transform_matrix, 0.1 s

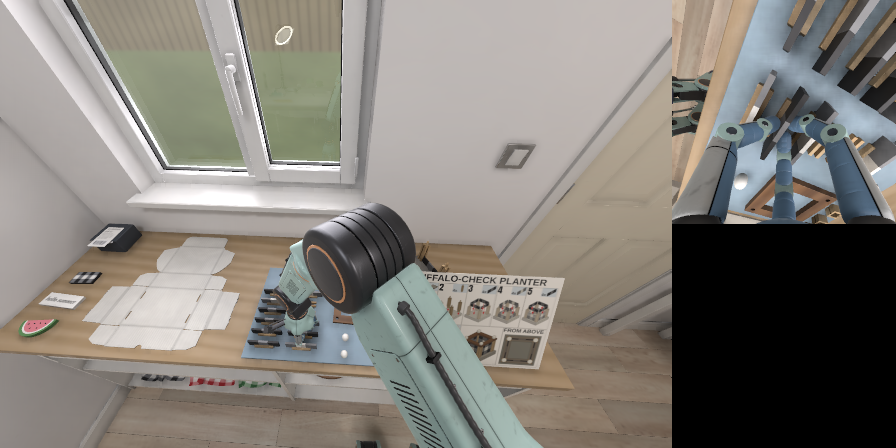R 338 341 34, 0 1 -100, 100 1 0, 11, tips 0 -14 146, 11 7 147, -11 7 147. Base. Camera 54 215 790, 73 5 -69, 6 -100 0
matrix: -0.009 1.000 0.004 0.338 1.000 0.009 0.006 0.341 0.006 0.004 -1.000 0.034; gripper: 0.011; thumb: 0.000 -0.014 0.146; index: 0.011 0.007 0.147; middle: -0.011 0.007 0.147
base: 0.000 0.000 0.000

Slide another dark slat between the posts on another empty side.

gripper: 0.005; thumb: 0.000 -0.014 0.147; index: 0.009 0.005 0.146; middle: -0.006 0.004 0.147
